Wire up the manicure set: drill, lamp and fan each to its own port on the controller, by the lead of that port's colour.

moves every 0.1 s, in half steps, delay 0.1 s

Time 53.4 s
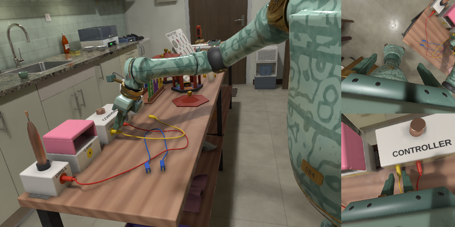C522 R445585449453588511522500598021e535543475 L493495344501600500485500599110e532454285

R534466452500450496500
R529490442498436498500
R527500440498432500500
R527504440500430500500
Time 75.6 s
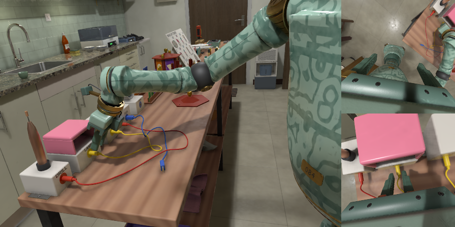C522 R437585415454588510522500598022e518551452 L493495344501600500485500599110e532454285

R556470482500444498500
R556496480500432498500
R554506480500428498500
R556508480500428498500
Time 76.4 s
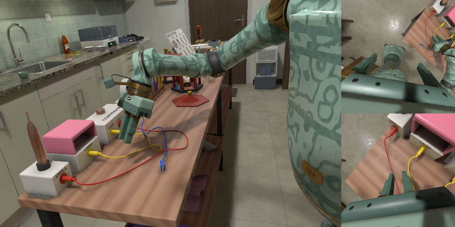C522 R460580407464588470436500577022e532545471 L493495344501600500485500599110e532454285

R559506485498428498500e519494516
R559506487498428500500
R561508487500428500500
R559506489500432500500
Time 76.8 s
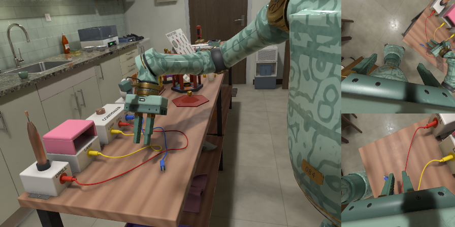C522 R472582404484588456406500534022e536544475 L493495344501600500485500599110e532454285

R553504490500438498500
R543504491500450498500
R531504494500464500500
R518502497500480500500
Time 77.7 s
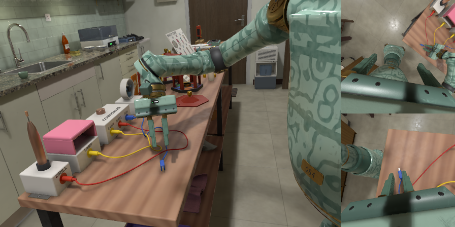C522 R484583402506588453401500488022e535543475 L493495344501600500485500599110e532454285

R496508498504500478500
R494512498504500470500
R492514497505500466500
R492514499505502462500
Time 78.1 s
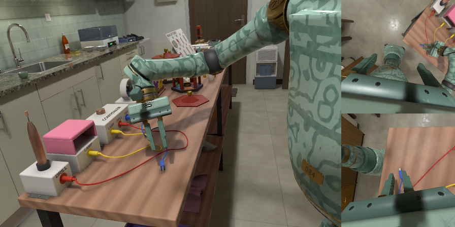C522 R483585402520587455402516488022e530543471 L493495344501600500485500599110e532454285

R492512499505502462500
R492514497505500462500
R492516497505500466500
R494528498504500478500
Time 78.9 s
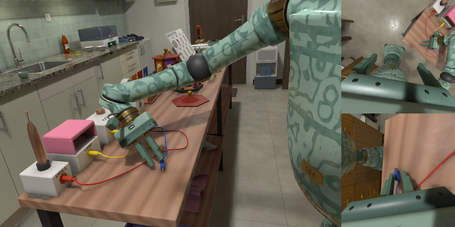C522 R481596401550576458414550489022e517545457 L493495344501600500485500599110e532454285

hold
hold
hold
R508502501
R516502501
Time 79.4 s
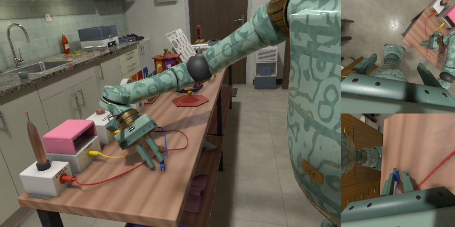C522 R481596401550576458414550489022e517545456 L493495344501600500485500599110e532454285

R522504502
R520506502
R512504501
hold
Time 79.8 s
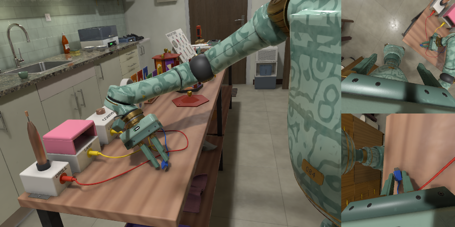C522 R484597401550576458414550490022e520546459 L493495344501600500485500599110e532454285

hold
hold
R504502500499500510497
R506504500499500518496
R510504501498500526500e538516527
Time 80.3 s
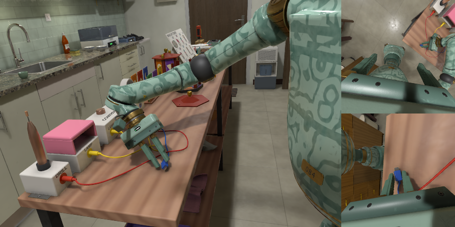C522 R484597401548577458413548490020e521546460 L493495344501600500485500599110e532454285

R510506501496500532500
R510504501495500536500
R508504503495500534500
R508504501495500534500
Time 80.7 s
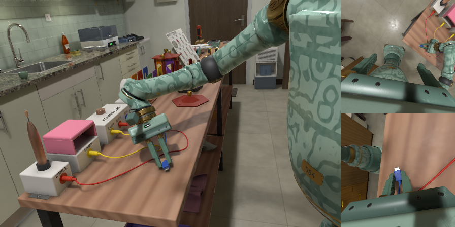C522 R486598402530585456405528489018e530549466 L493495344501600500485500599110e532454285

R506506500497500534500
R506506500498498528500
R504504500496498520500
R502502500497500510500
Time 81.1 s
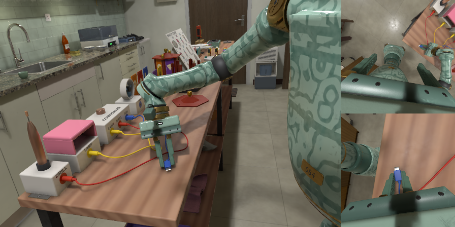C522 R487599402510588454401505488018e539550472 L493495344501600500485500599110e532454285

hold
hold
R502500498502500500491
R502500498500500500491
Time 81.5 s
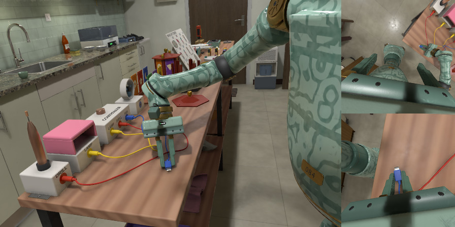C522 R487599402506588453401500488018e541550473 L493495344501600500485500599110e532454285

R500500500500500500492
R500500500
hold
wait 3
R500482504
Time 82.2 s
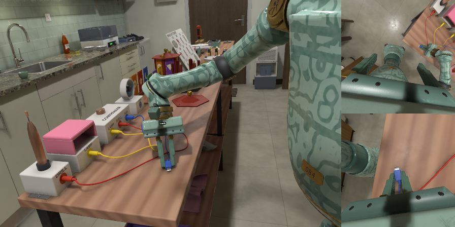C522 R487599402506588453401500488017e541550473 L493495344501600500485500599110e532454285

R499462512
R498438528500506500500
R497428544500514500500
R496440572498534500500
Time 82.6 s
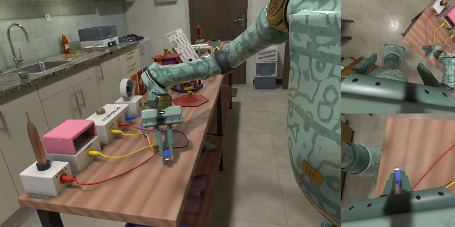C522 R487590406504588453400500491017e540545476 L493495344501600500485500599110e532454285

R497462594498550502500e565414565
R500480602500558502500
R500490598500556502500
R497494592500554502500e512306525
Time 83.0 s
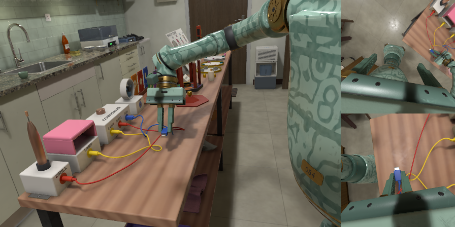C522 R486583425487588454404499527017e551527489 L493495344501600500485500599110e532454285

R491494590502552502500e490314499
R488494601502554502500e495362486
R485494611502558502500e511408487
R483492617502560502500e515438489
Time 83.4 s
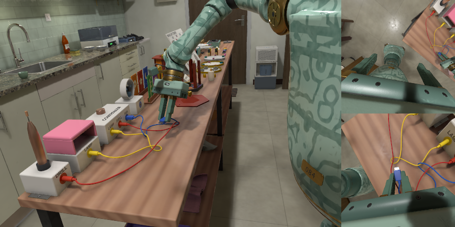C522 R484582445470588463421498561017e552492491 L493495344501600500485500599110e532454285

R481492617502558502500e511456491
R479494619502556502500e505470492
R475496616504554502500
R473496614504552502500
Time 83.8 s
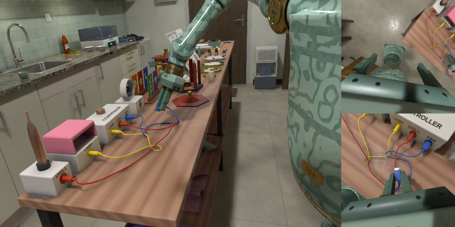C522 R480581469457588479453497588017e555483489 L493495344501600500485500599110e532454285

R473496614502552500500
R473494614502550500500
R471494614502550500500
R471496610504548500500e468508494
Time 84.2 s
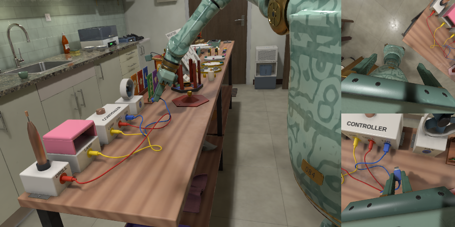C522 R474580493452588498488496599017e553482488 L493495344501600500485500599110e532454285

R474496604504546500500e465508491
R477496592504540502500e466514493
R483496567502530502500e476514496
R491498543500520500500e484514499
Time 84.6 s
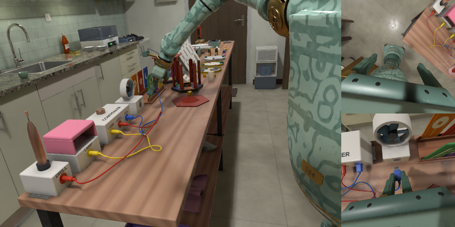C522 R468580514454587514519495598017e547485487 L493495344501600500485500599110e532454285

R496498520e490504497
Re496500498
hold
hold
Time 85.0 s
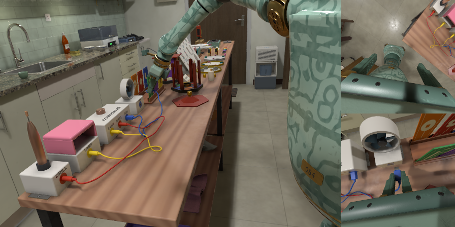C522 R467580518455588517525495597017e545486487 L493495344501600500485500599110e532454285

hold
R499516492498500500500
R497536484496500502500
R494556475494500504500
R490562473492500503500
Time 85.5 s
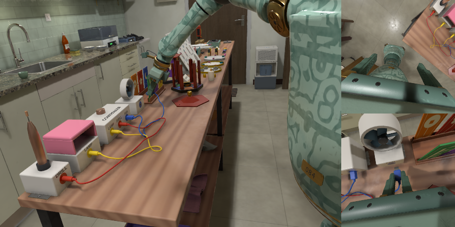C522 R467583516455588515525496597017e544489487 L493495344501600500485500599110e532454285

R483546485
R478524496498500502500
R476506502
R480500504
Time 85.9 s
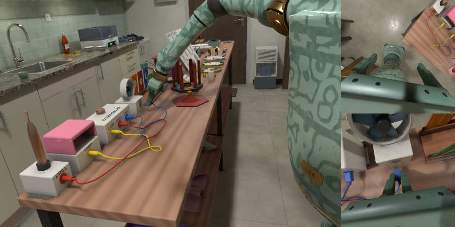C522 R463593513453588512525500597017e541498488 L493495344501600500485500599110e532454285

R482498505500500502500
R484498505
R482496505
R477496506502500504500
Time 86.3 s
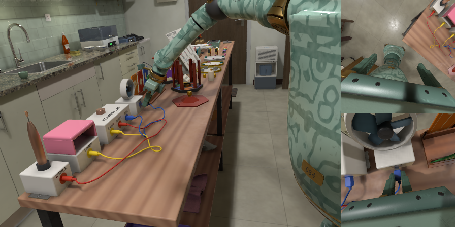C522 R460593514453588512525500597017e539501487 L494495344501600500485500599110e532454285

R475496506
hold
hold
R471498508
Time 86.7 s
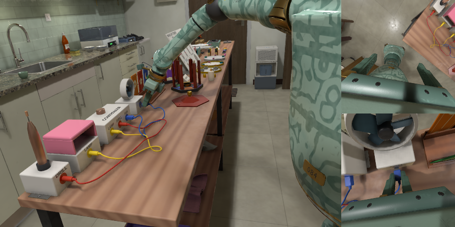C522 R460593514454588511524500597017e539501487 L494495344500600500485500599110e532454285

R467498509501504508500
R461498509
R457498511503504510500
hold
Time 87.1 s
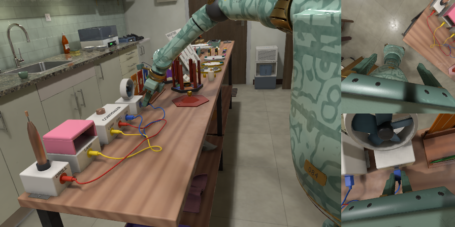C522 R461593514455589511524501597017e538502487 L495495343500600500485500599110e532454285

hold
hold
R467498509503504510500
R479498506501504508500
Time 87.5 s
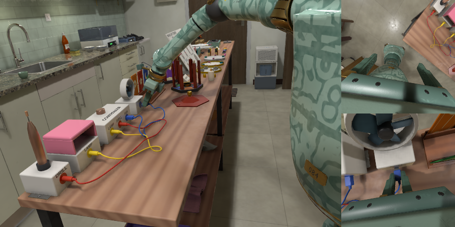C522 R461593514455589511523500597017e538502487 L495495343500600500485500599110e532454285

R488498503502504506500
R496498502502504504500
R496498500
R496498500
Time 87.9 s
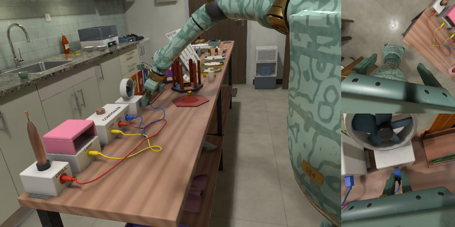C522 R460593514454588512525500597017e539501487 L493495344501600500485500599110e532454285

hold
hold
R500500500500500500500 B500500500
hold
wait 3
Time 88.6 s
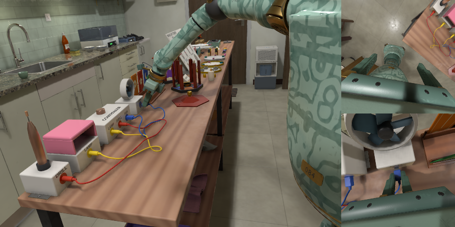C522 R460593514454588512525500597017e539500487 L493495344501600500485500599110e532454285

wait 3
R502500500500500500510
R502500500500500500508
R504500500
R512498499
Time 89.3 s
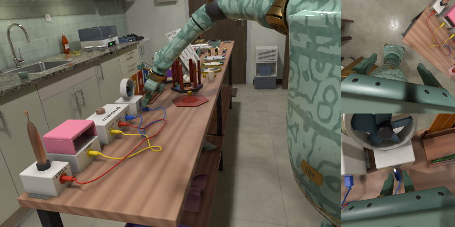C522 R461593514454588512525500597025e540500487 L493495344501600500485500599110e532454285

R520500496500502502500
R525502494
R523502494
R514500495
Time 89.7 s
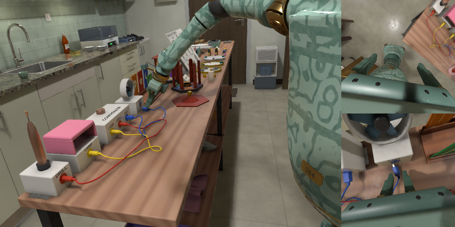C522 R465594513453587512525500597025e542499488 L493495344501600500485500599110e532454285

hold
hold
R500500500500500500475
hold
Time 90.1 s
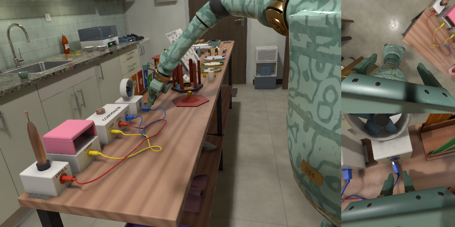C522 R466594513453587512525500597025e543498489 L493495344501600500485500599110e532454285

hold
hold
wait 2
R496498502
R490498503
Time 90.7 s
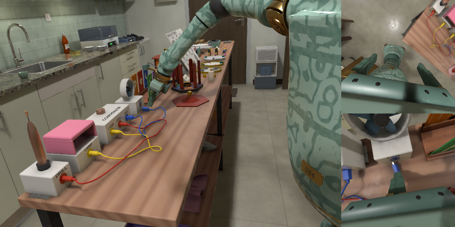C522 R465594513453587512525500597000e543498489 L493495344501600500485500599110e532454285

R486498503500500502500
R484498501
R486496501502500502500
R486496501502500504500
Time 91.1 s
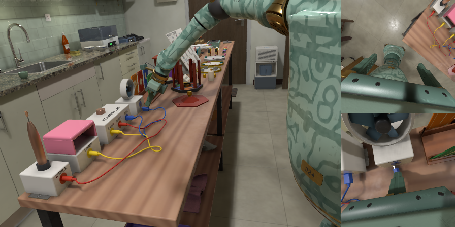C522 R462594513452587512525501597000e542500488 L493495344501600500485500599110e532454285

hold
hold
hold
hold
R500498500500500500529
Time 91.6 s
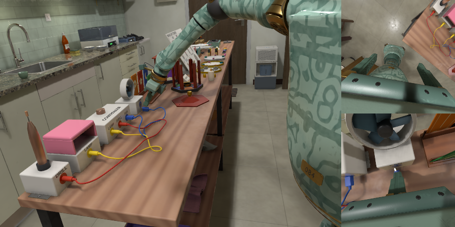C522 R461593513451586513525500597000e541500488 L493495344501600500485500599110e532454285

hold
hold
hold
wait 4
R506484498500498500492
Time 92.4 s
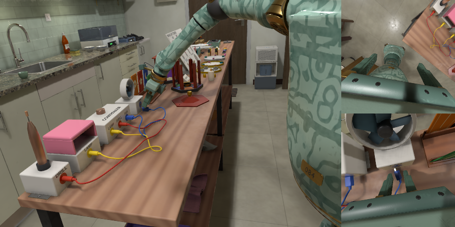C522 R461593514451586513525500597029e541500488 L493495344501600500485500599110e532454285

R510466499
R510452497500490496500
R504452494498480494500
R496468494498476494500
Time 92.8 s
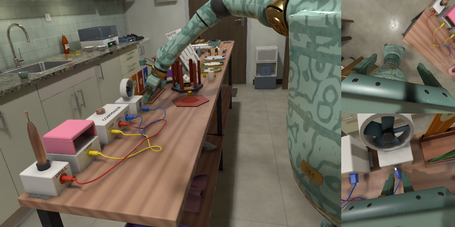C522 R462587513451587511522500597021e545498489 L493495344501600500485500599110e532454285

R492486497498480496500
hold
hold
R500498500500500500500
